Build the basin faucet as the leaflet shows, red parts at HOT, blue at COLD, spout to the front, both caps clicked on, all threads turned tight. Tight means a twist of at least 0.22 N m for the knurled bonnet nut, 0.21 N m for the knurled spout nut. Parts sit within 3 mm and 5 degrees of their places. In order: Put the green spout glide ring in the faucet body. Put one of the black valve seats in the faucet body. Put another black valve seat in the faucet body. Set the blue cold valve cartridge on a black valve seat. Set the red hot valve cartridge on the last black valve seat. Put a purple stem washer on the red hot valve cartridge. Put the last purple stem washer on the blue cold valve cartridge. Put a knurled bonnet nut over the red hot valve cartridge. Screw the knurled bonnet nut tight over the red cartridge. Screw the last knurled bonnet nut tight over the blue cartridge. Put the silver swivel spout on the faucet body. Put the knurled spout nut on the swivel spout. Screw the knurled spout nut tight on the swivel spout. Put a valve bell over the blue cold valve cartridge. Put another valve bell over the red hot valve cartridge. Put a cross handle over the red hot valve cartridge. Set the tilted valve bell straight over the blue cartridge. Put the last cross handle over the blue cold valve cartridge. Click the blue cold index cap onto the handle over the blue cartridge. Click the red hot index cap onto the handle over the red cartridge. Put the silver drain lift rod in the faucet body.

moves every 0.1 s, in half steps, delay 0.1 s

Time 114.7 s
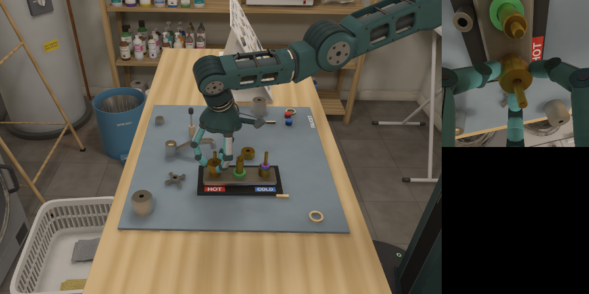C537 R498657436487597480447477418034t500474651i522513651m479512651e559587451

R499500498498452501500t500499500i501500500m499500500
R499500498498410501500
R499500498500392500500
R496500498500390500500
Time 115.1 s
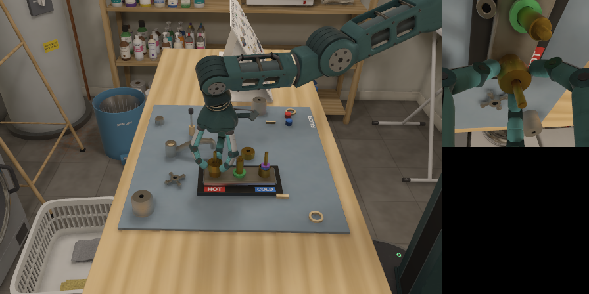C537 R498657436497597476487476404038t500472651i523513652m477513652e561590451

R493500498500390500500m502499499
R493500498501390502500t500502499m502499499
R496500498500390503500m503499499
R497500497498390501500t500503499
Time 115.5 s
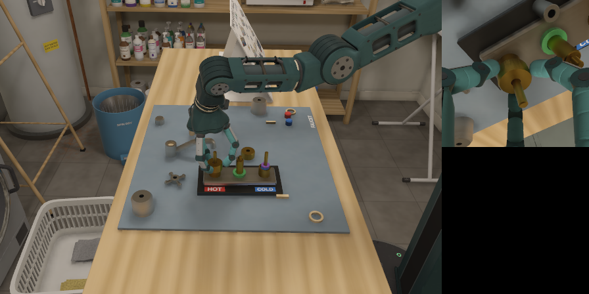C537 R498657436516597482563476426037t500472651i523513652m478513651e563595451

R497500497500390500500
R497500497500398500500t500500501m500500501
R499500498498438501500t500504499i492495497m506497498
R500500503498486501500t500508497i485491494m512493495
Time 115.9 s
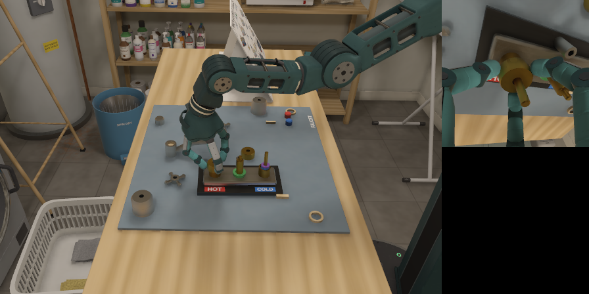C537 R498657436525597498596475490038t500472652i524514652m478513651e564598452

R501500504500544500500t500510496i483490493m514492494
R499500506500588500500
R501500504500606500500i485492493m513493494
R501500504501608502500
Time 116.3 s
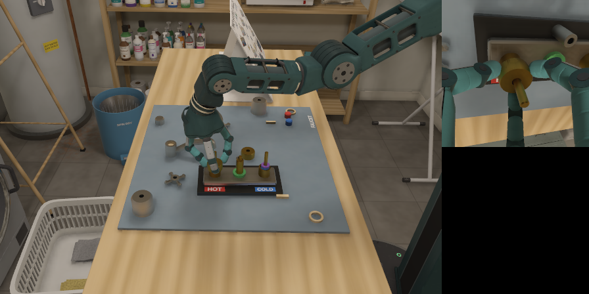C537 R498657436521597488585476453034t500474651i522513651m480512651e564598453

R503500503501608502500
R504500502500608500500
R504500502500610500500
R506500501502610499500
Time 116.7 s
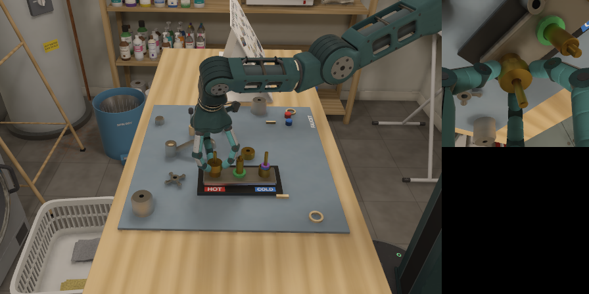C537 R498657436505597476523476406034t500474651i522513651m480512651e563595451

R506500501500608500500
R504500499500600500500t500507498i489494496m510495496
R504500499499562498500t500502500i496498499m504498499
R503500500499514498500t500499500i501500500m499500500
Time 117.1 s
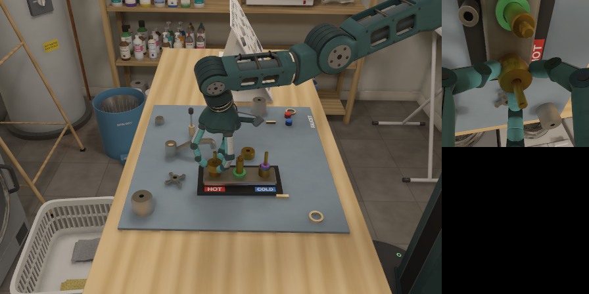C537 R498657436487597480451476416034t500473651i522513651m479512651e560588451

R500500500500458500500
R497500500500412500500
R496500498500392500500t500501500
R496498498500390500500
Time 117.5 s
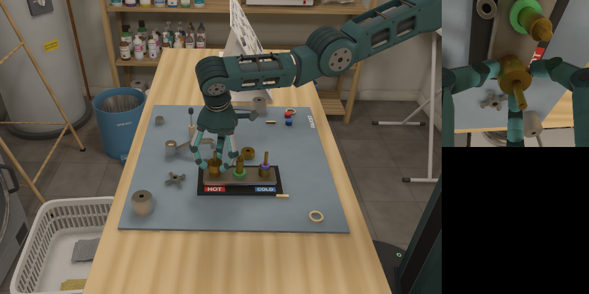C537 R498657436497597476488476404038t500472651i523513651m477513652e561590451

R496500498500390500500m503498499
R496500498501392502500t500502499
R497500497498392501500t500502499
R497500497498390501500t500502499m503498499
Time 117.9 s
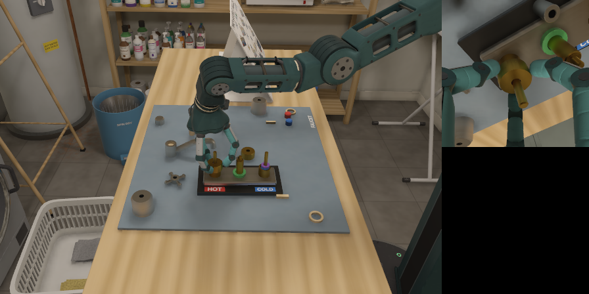C537 R498657436516597482563476426037t500472651i523514651m478513652e563595451

R497500497500390500500t500503499i499499500m503498499
R499500498500398500500t500500501m501499500
R497500500498438501500t500504499i492496497m507496497
R498500501500486503500t500509497i486492494m512493495
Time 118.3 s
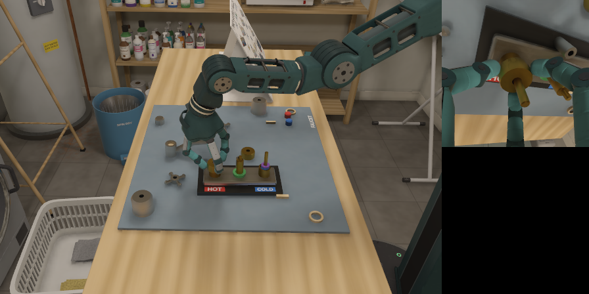C537 R498657436525597498596475490037t500472652i524514652m479512651e564598453

R501500504500544500500t500510496i484491493m515492493
R501500504500588500500i484491493
R501500504500606500500
R502500506500608500500
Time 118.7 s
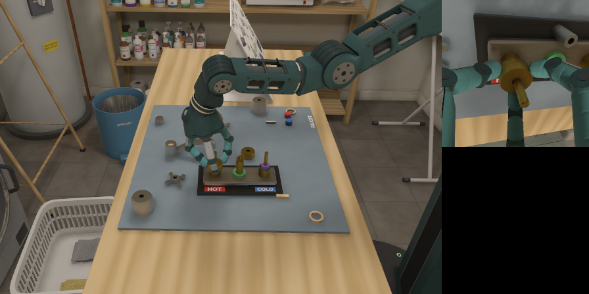C537 R498657436521597488585476453034t500474651i523513651m480512651e564598452

R504500505500608500500m514493494
R504500502502610499500
R504500502502610499500
R506500501500608500500
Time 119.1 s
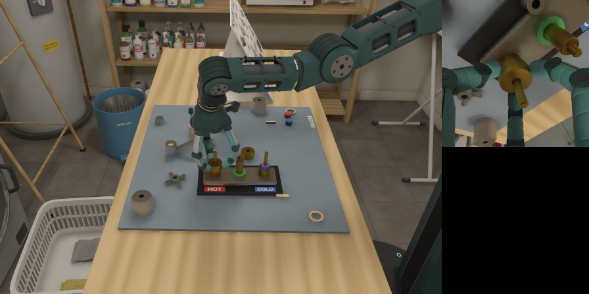C537 R498657436506597476522476406034t500474651i522513651m480512651e562594451

R506500501500608500500
R506500498500600500500
R504500499502562499500
R503500500502522499500
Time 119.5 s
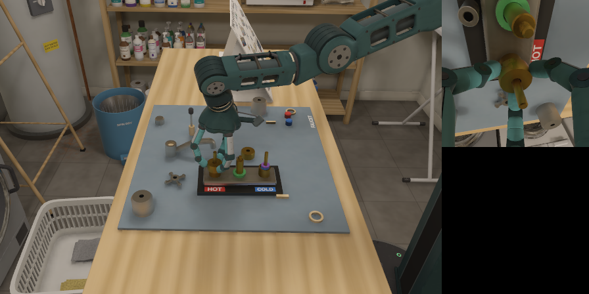C537 R498657436487597479451476416034t500474651i522513651m480512651e560589451

hold
hold
Rt500507498i489494496m511494495
R502500499498492501500t500502500i496498499m504498499
R500500500498452501500t500499500i501500500m499500500
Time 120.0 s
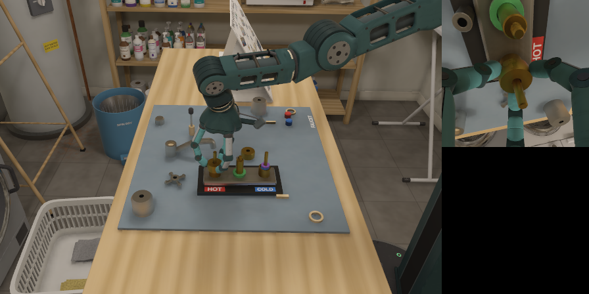C537 R498657436487597481447477418034t500474651i522513651m479512651e559586451

R499500498499410498500
R497500497500392500500
R496500498500388500500
R496500498501388502500
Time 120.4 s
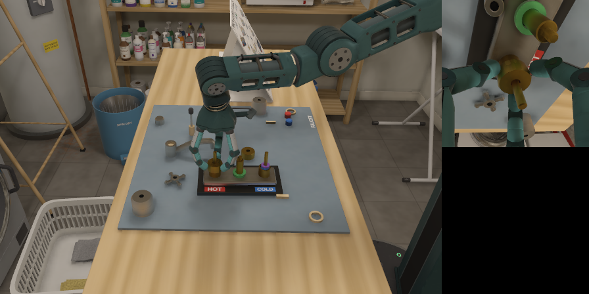C537 R498657436500597476497476403038t500472651i523513651m477513652e561591451

R493500498500388503500t500502499m503498499
R495500497498390501500
R495498497498390501500t500503499m503498499
R497500497500390503500
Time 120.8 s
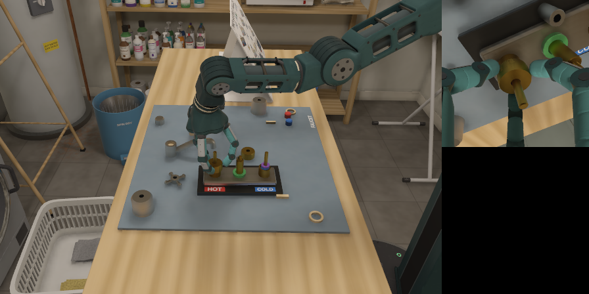C537 R498657436518597483570475433037t500472651i523513651m478513652e563596452

R497500497500400503500t500498501i501501501m500500501
R497500500501438502500t500502500i494497498m505497498
R500500503500486500500t500507498i487493495m511494495
R501500504500542500500t500511496i484490492m515491492
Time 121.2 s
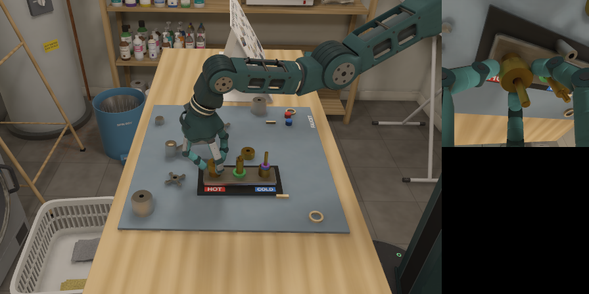C537 R498657436524597499597476492037t500472651i524514652m479512652e565599453

R499500506500586500500i485491493
R499500506500606500500i486492494
R501498504500610500500m514492494
R504498505501608502500
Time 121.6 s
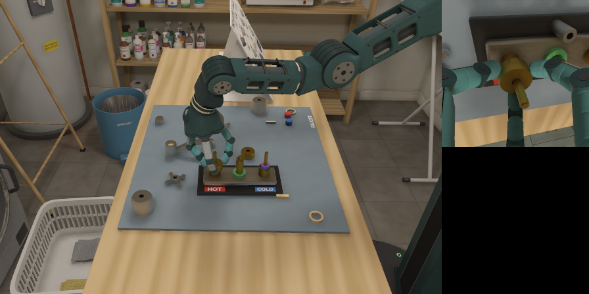C537 R498657436520597486579476444034t500473651i523513651m480512651e564597452

R504500505501608502500
R504500502500610500500
R506498501499608498500
R506498501499608498500
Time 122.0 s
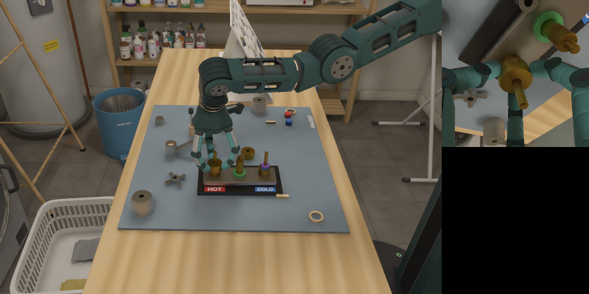C537 R498657436502597476512476404034t500473651i523513651m480512651e562593451

R506498501500602500500t500507498i490494496m511494495
R504498499502562499500t500502500i496498499m504498499
R503498500502514499500t500499500i501500500m499500500
R500500500499458498500
